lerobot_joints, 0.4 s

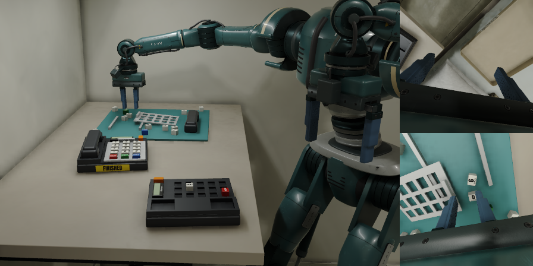R joints 66 84 -77 51 -85 81 -81, 334 -711 61, -1 2 -100, 74 -67 -2, 34. L joints 123 66 -109 112 106 -96 45, 397 309 238, 0 0 -100, 0 100 0, 110. Torso joints 412. Base. Camera 980 802 497, -50 -80 -32, -85 53 1
{"right_j1.pos": 65.8, "right_j2.pos": 83.7, "right_j3.pos": -76.8, "right_j4.pos": 51.1, "right_j5.pos": -84.6, "right_j6.pos": 81.0, "right_j7.pos": -81.1, "right_grip.pos": 31, "left_j1.pos": 123.2, "left_j2.pos": 66.3, "left_j3.pos": -109.0, "left_j4.pos": 112.4, "left_j5.pos": 106.3, "left_j6.pos": -95.8, "left_j7.pos": 44.7, "left_grip.pos": 100, "t1.pos": 412.4, "forward.pos": 0.0, "left.pos": 0.0, "turn_left.pos": 0.0}

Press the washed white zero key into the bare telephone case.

{"right_j1.pos": 67.5, "right_j2.pos": 80.2, "right_j3.pos": -80.9, "right_j4.pos": 42.1, "right_j5.pos": -82.8, "right_j6.pos": 79.3, "right_j7.pos": -87.4, "right_grip.pos": 31, "left_j1.pos": 123.1, "left_j2.pos": 66.4, "left_j3.pos": -109.0, "left_j4.pos": 112.5, "left_j5.pos": 106.3, "left_j6.pos": -95.8, "left_j7.pos": 44.8, "left_grip.pos": 100, "t1.pos": 412.9, "forward.pos": 0.0, "left.pos": 0.0, "turn_left.pos": 0.0}
